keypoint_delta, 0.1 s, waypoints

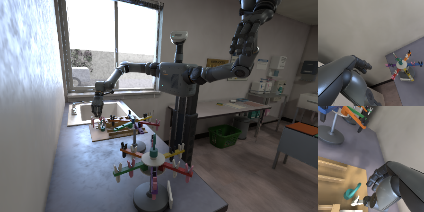R -409 407 1070, 0 100 0, 0 0 -100, 22, tips 16 28 124, 25 67 125, 6 66 124, -13 40 67. L 280 -45 554, 0 100 0, 73 0 68, 96, tips 17 13 122, 29 -106 123, 6 -107 125, -18 -107 121. Base. Camera 535, 2 28 96, 100 -6 0

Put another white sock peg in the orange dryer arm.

R495523505501499496502500505t500500500i500500500m500500500r500500500 L501501499499500500499500500 B500500500
